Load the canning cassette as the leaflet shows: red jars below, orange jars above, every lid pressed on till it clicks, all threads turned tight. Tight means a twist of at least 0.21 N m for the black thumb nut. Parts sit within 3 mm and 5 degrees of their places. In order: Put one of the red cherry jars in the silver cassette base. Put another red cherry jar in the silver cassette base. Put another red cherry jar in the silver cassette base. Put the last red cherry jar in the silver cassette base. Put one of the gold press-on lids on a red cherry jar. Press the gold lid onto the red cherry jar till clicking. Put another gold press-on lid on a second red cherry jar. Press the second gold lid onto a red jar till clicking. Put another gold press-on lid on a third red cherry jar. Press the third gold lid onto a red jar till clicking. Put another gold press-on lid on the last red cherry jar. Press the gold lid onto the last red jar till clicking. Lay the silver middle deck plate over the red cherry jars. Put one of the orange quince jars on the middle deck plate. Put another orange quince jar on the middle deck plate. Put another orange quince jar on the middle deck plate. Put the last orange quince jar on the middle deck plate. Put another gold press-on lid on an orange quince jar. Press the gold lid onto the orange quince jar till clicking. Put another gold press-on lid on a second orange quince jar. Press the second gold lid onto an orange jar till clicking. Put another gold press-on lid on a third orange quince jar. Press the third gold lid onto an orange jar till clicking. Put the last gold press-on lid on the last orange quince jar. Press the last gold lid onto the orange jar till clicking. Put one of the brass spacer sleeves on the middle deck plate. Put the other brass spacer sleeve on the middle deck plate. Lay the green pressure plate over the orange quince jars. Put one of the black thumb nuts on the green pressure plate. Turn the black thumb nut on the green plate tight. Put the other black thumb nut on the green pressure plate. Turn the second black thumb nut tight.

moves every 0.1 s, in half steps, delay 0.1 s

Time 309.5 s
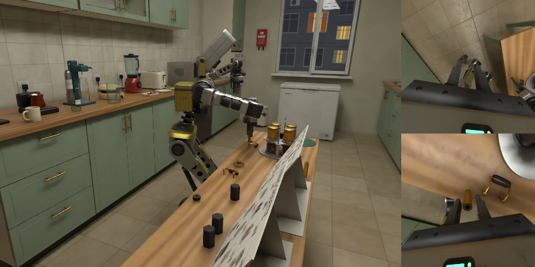C517 R579629668500600500519500402033e570571597 L566575769500600500551500414030e512552806

R499500502500500500467
hold
hold
hold
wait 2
R501476498
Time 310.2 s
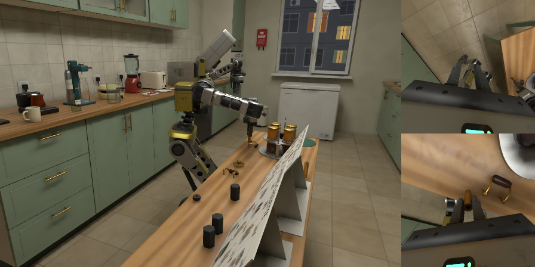C517 R579629669500600500519500402018e570572597 L566575769500600500551500414030e512552806

R501448498
R504420495
R506404489
R514398477
R523404463e495442471
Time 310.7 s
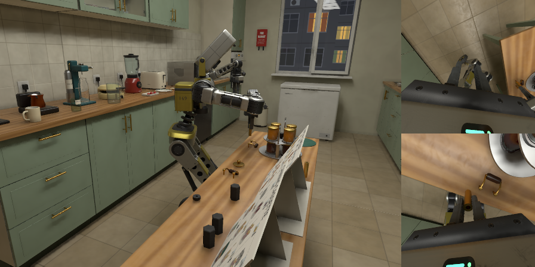C517 R580611667500600500519500402018e571562595 L566575769500600500551500414030e512552806

R531416449e488450460
R538424437e480458458
R543434428e474448450
R546440425e472452451
R547448421e471464455
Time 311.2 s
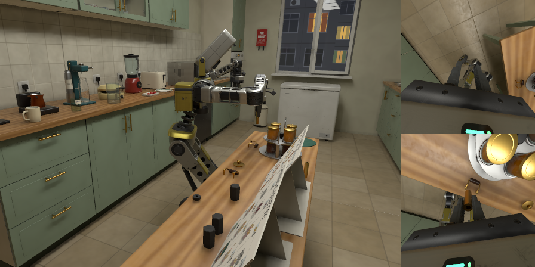C517 R590590651500600500519500402018e565548583 L566575769500600500551500414030e512551806

R548456417e468462458
R552462414e471468465
R554466412e475486468
R555472411e479492474
R553478410
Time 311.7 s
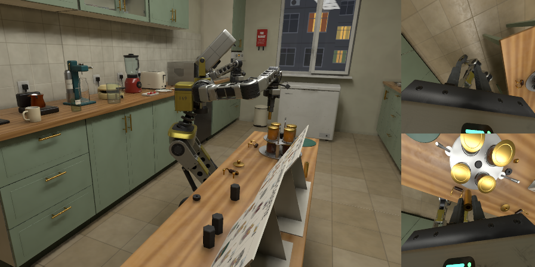C517 R603579628500600500519501402018e558542574 L566575769500600500551500414030e512551806

R552482412
R551484416
R541488432
R529494451
R515498473
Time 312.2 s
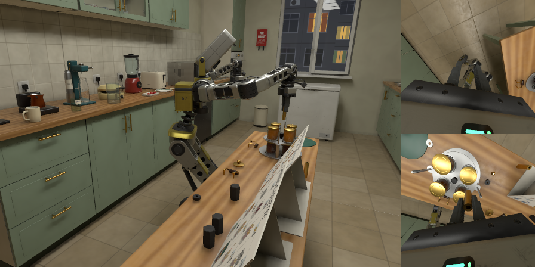C517 R615575607499600500519500402018e556542572 L566575769500600500551500414030e512551806

hold
R500500500500498500500
hold
R499500502500500500500
hold
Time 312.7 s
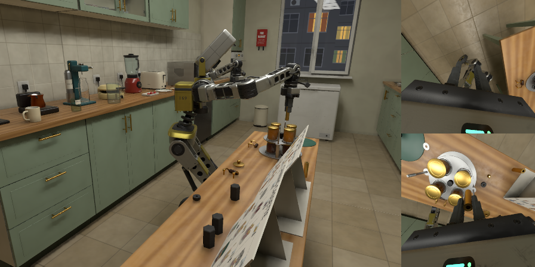C517 R617575605500600500520500402018e556542572 L566575769500600500551500414030e512551806

hold
R500498500 B500500501
B500500509
B500500525
R501500503 L499500502 B500500542
B500500556
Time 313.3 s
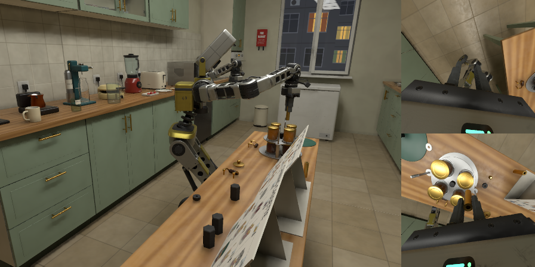C517 R620575611500600500524500403018e563542577 L561575773500600500555500417030e503551807

R501498503 L497500501 B500500564
R499498502 L497500501 B500500566
B500500563
B500500555
B500500542
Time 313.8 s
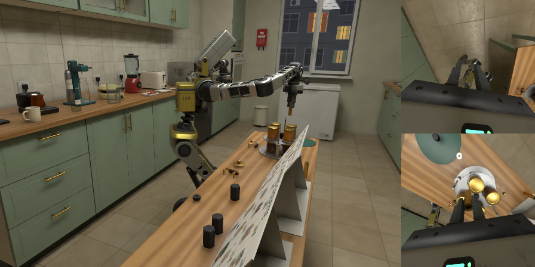C517 R632575643500600500546500411018e584542596 L537575786500600500573500432030e473551806

B500500525
R501500498 L503500499
R499500496
L503500499
hold
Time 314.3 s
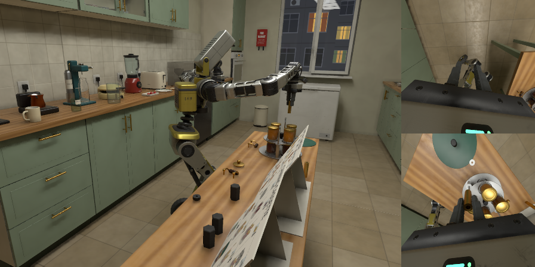C517 R633575651500600500551500414018e588542599 L531575789500600500577500436030e468551805

hold
R500508500
R500516500
R500512500
hold
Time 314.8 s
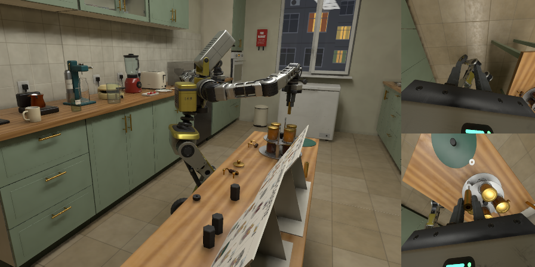C517 R633578651500600500551500414018e588543599 L531575789500600500577500436030e468551805

hold
hold
R500500500
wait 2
R484504492
R469510486
R473514487
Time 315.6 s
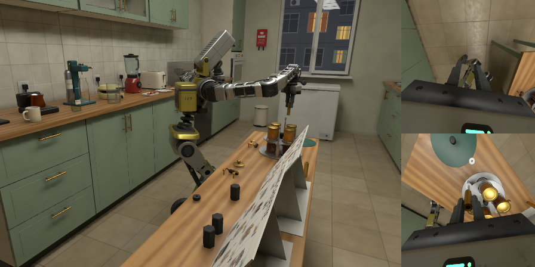C517 R630579649500600500551500414018e586544596 L531575789500600500577500436030e468551805

R485516493
R496518499
R500518500
R500510500
hold
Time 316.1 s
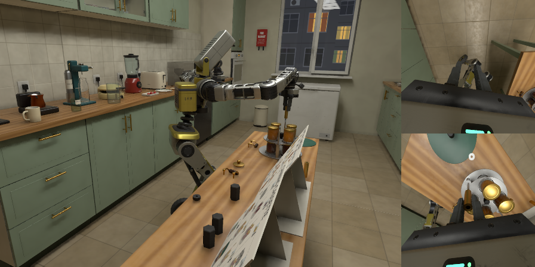C517 R628583649500600500551500414018e586546593 L531575789500600500577500436030e468551805

hold
R500524500
R500550500
R500568500
R500572500
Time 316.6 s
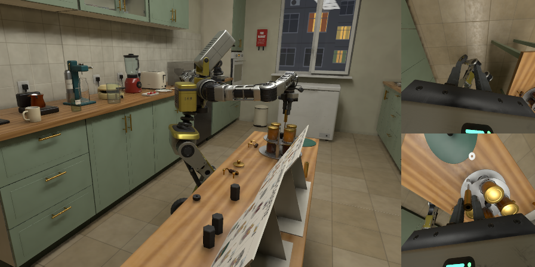C517 R628592649500600500551500414018e586550592 L531575789500600500577500436030e468551805

R500570500e495524490
R500562500e496518492
R500546500
R500534500500500500512
R500516500
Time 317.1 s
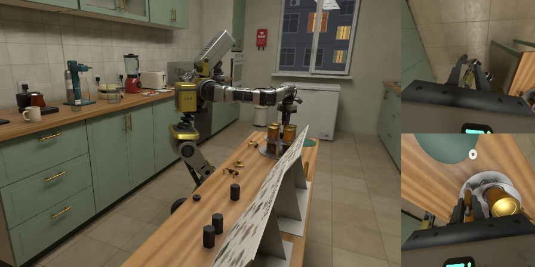C517 R628607649500600500551500414031e585555591 L531575789500600500577500436030e468551805

hold
hold
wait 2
R500474500
R500446500
R499420496501504498500
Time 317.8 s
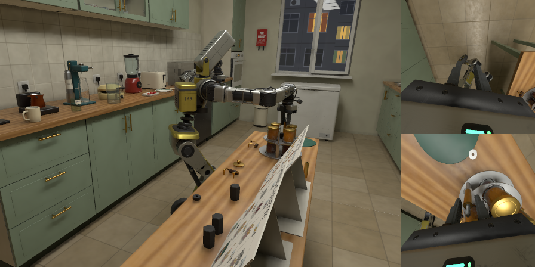C517 R628602649500600500551500414030e585554591 L531575789500600500577500436030e468551805

R496410488500508500503
R492422468500520500500
R487444449501530498500
R485468438501536498500
R485480438501538498500e467490453
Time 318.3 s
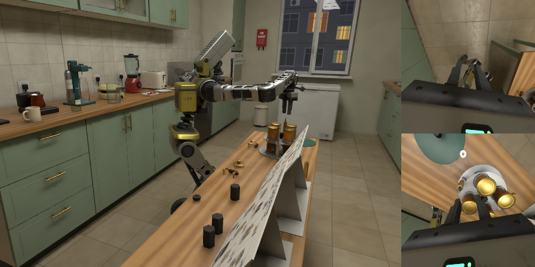C517 R626584639502600501532500405033e581548585 L531575789500600500577500436030e468551805

R485484438501538498500
R485484438501538498500
R485486438501536498500
R485486438501536498500
R486488439499538497500
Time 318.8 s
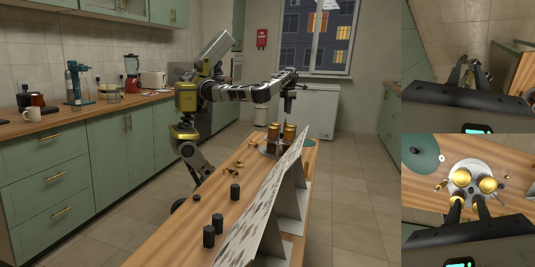C517 R622580622504600501498501400033e571548573 L531575789500600500577500436030e468551805

R489492437498538499500
R491498438498536499500
R492504436499536497500
R493508437499538497500
R497512438499538497500
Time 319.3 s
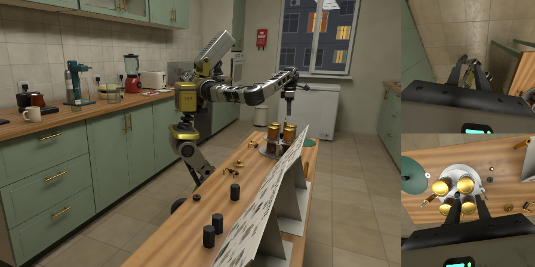C517 R619580605506600498464500407033e562549565 L531575789500600500577500436030e468551805

R499516439499538497500
R500518437499536497500
R500522437499536497500
R502526437498538499500
R504528436498538499500
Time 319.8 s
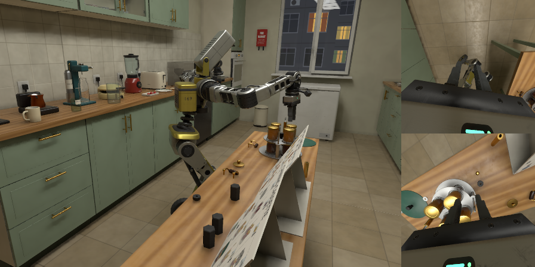C517 R619586589506600495434500425033e554551560 L531575789500600500577500436030e468551805

R506532437499536497500
R506534437499536497500
R506536437498538499500
R508540437496538499500
R510542438496538499500
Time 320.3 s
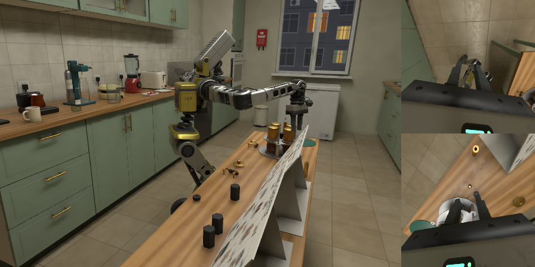C517 R620595572505599491412500452033e549553558 L531575789500600500577500436030e468551805

R510544436498536499500
R510546436498536499500
R512548437496538499500
R512548439496538499500
R512548439496536499500
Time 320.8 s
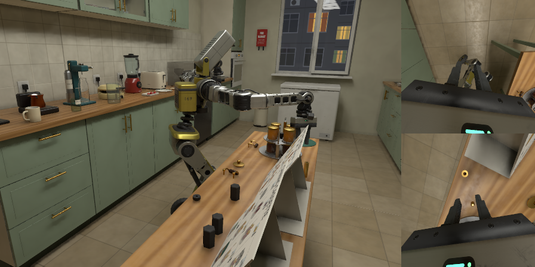C517 R623608555501599488401499485033e551554559 L531575789500600500577500436030e467551805

R511546441496534499500
R511538453498528499500
R507528466498520499500
R504514482498510499500
hold
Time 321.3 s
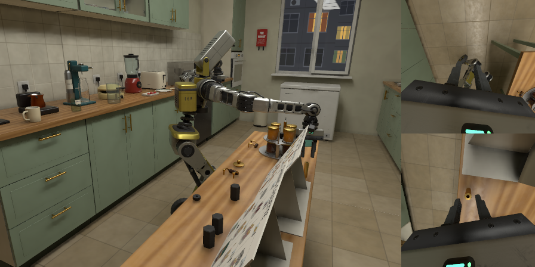C517 R625616544499599486400499507033e555556561 L531575789500600500577500436030e468551805

hold
hold
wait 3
R499516502
R499532502
R501546503
